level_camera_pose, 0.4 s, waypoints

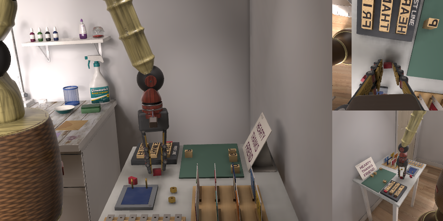R -61 514 1226, 0 100 0, 100 0 9, 30. Base. Camera 550, -2 27 96, 100 6 0
R485629556500600500600500509030 B500500500

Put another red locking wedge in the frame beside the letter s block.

R485628556500600500600500508023
